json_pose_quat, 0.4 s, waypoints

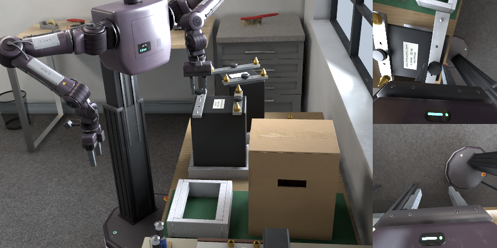R 179 -369 890, 0 1 -100, -63 77 0, 70. L 332 64 1059, -1 0 -100, -74 -67 0, 34. Base. Camera 1546 -1173 1790, -65 61 -45, 71 70 -7
{"right": {"position": [0.179, -0.369, 0.890], "rotation": [0.003, -0.336, 0.942, 0.002], "gripper": 0.070}, "left": {"position": [0.332, 0.064, 1.059], "rotation": [0.000, 0.913, -0.407, -0.004], "gripper": 0.034}, "base": [0.000, 0.000, 0.000]}

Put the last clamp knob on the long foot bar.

{"left": {"position": [0.332, 0.064, 1.049], "rotation": [0.003, 0.915, -0.403, -0.002], "gripper": 0.025}}
